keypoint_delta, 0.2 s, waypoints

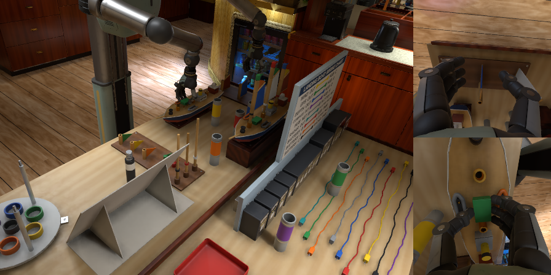R -48 792 1466, -8 99 6, -79 -10 60, 28, tips 0 -22 144, 23 24 146, 0 23 146, -23 23 146. L 343 752 1822, 2 100 5, 79 1 -62, 63, tips 0 41 145, 23 -40 146, 0 -40 147, -23 -39 146. Base. Camera 1726, 4 57 82, 100 -7 0

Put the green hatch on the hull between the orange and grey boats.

R498504496492498512515501494t500507498i500496499m500495499r500495499 L500500500504500497496500503t500501500i500500500m500500500r500500500 B500500500
